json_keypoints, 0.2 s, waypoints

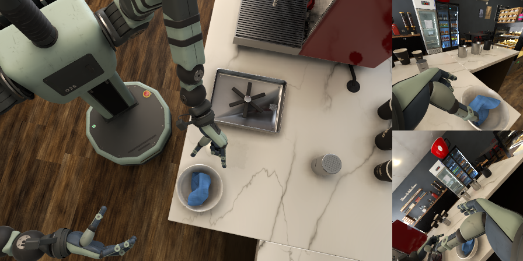R 556 -88 297, -14 99 5, 97 15 -19, 81, tips 13 -10 103, 18 89 104, 3 90 105, -11 90 102. L 536 191 163, 44 -58 -68, -80 -60 0, 58, tips 12 9 104, 13 -87 105, 6 -37 62, -8 -34 56. Camera 595 103 978, -18 12 -98, 55 83 0
{"right": {"points": [572.9, -206.1, 290.9, 507.0, -95.1, 306.5, 604.6, -80.0, 287.6], "thumb": [12.5, -10.3, 103.3], "index": [17.8, 89.0, 104.3], "middle": [3.3, 89.6, 105.3], "ring": [-10.6, 89.9, 102.2]}, "left": {"points": [482.8, 260.3, 245.0, 504.7, 167.2, 162.8, 566.8, 214.4, 162.9], "thumb": [12.5, 9.0, 103.6], "index": [12.6, -86.7, 104.6], "middle": [5.5, -36.7, 62.3], "ring": [-8.4, -33.7, 55.7]}}

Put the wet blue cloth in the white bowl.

{"right": {"points": [572.7, -205.8, 291.0, 506.8, -94.7, 306.6, 604.4, -79.6, 287.7]}, "left": {"points": [471.2, 275.3, 251.6, 494.3, 179.3, 172.6, 557.7, 227.4, 172.8], "thumb": [12.4, 10.1, 103.1], "index": [12.6, -88.6, 104.0], "middle": [5.5, -36.7, 61.8], "ring": [-8.5, -33.7, 54.9]}}
